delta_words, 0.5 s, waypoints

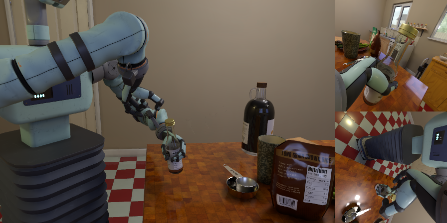R -40 153 578, 63 74 23, -71 43 56, 31, tips 13 9 91, 13 70 92, 5 37 63. L 9 326 702, -26 47 -84, -95 2 30, 6, tips 11 -28 101, 14 -49 102, 4 -45 100. Camera 429, 0 25 97, 100 0 0

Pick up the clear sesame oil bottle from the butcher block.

R left 12 down 25 away 41 tipnear 1 cw 7 tipleft 16 open 1t500500500i500500500m500500500 L left 55 down 18 near 52 cw 10 close 6t506469484i502515495m500501500
